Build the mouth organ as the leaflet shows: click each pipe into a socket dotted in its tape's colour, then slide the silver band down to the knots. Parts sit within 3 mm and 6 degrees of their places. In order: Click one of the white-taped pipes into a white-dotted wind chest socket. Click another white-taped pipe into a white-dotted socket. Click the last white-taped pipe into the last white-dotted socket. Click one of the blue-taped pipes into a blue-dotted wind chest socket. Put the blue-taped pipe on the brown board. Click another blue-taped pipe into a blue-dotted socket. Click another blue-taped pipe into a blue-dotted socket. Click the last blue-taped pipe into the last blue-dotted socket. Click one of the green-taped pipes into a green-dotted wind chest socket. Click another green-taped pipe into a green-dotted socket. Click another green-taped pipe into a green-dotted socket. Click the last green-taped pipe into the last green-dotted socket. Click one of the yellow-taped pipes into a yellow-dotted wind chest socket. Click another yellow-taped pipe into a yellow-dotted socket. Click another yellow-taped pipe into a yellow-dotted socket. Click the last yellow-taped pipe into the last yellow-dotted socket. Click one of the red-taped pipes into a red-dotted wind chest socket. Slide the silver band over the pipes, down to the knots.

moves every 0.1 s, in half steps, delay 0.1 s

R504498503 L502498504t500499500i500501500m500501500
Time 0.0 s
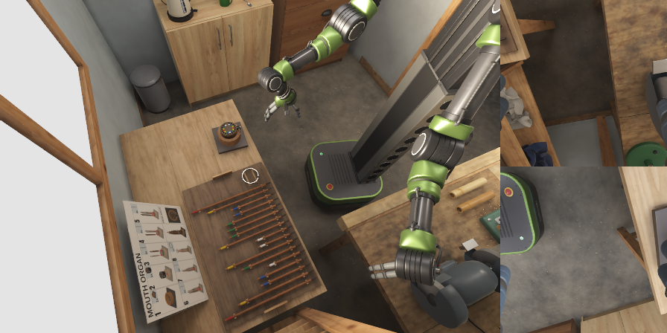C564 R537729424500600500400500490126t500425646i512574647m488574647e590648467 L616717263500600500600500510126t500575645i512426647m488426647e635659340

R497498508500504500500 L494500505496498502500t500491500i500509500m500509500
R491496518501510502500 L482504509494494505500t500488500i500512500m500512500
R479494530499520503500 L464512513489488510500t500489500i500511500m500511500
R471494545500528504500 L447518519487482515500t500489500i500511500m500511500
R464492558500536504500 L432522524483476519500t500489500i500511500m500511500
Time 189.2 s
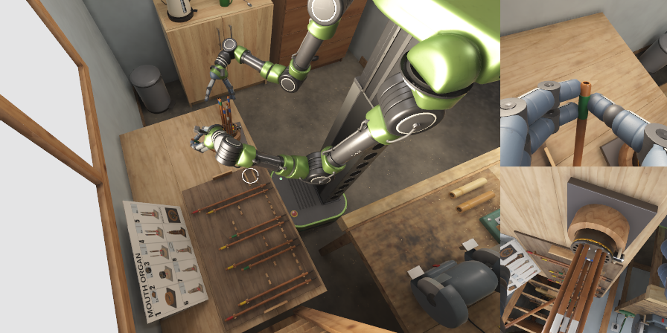C564 R463744466501573432582539543126t500425646i512574647m488574647e550712465 L447709382428564528523484596004t500511644i512490646m488490647e564708349

L500458609511526541500
L510464607511526541500
L518470605511526541500t500489495i500509496m500510496
L527476602511526541500t500487495i500510496m500511496
L536482601513526540500t500489495i500509496m500509496
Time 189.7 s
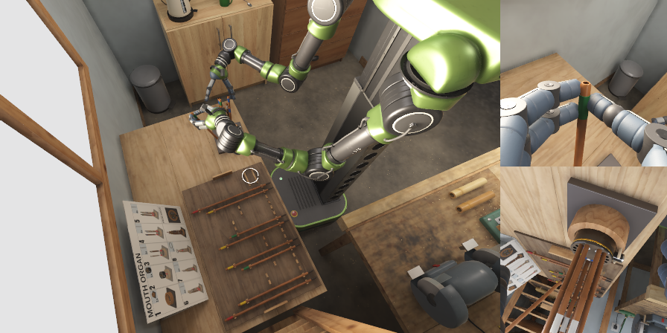C564 R463744466501573432582539543126t500425646i512574647m488574647e550712465 L447699407420537547545487588004t500511644i512490646m488490647e566709354

L546490595513526540500t500491496i500508497m500508497
L555496591512526539500i500507498
L559502580511524537500i500508497
L557504568509520531500i500507497
L550506553506516526500t500491497
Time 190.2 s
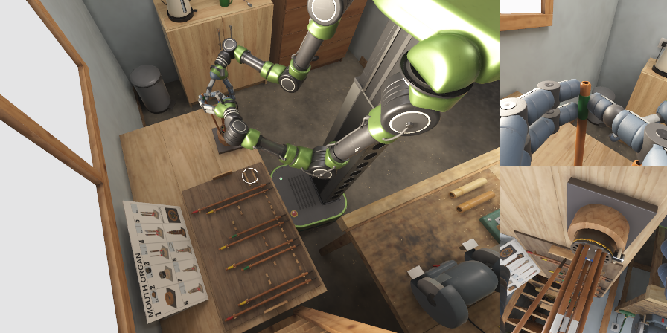C564 R463744466501573432582539543126t500425646i512574647m488574647e550712465 L457697426423511563563495578004t500511644i512490646m488490647e571710356

L539504539504512518500
L525502524503508512500
hold
L508500503
hold
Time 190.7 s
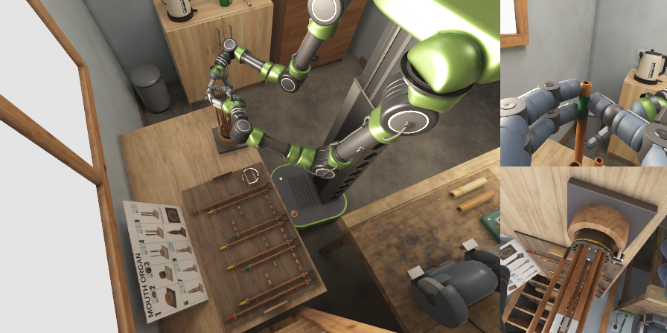C564 R463744466501573432582539543126t500425646i512574647m488574647e550712465 L463698433427501568568499574004t500511645i512490646m488490647e573711356

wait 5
L503498496
hold
hold
L513500496
L522502496
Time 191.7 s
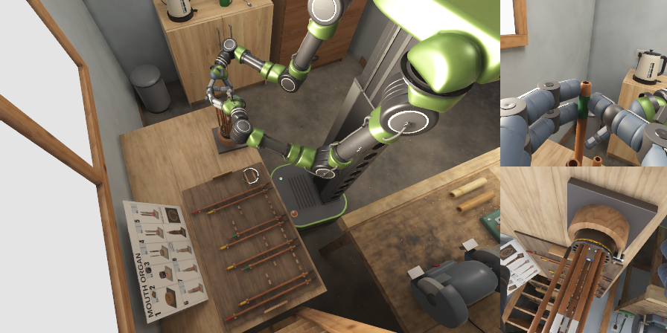C564 R463744466501573432582539543126t500425646i512574647m488574647e550712465 L463698433427501568568499573004t500511645i512490646m488490647e574711356

L522506496
L516506497
hold
L504502498
hold
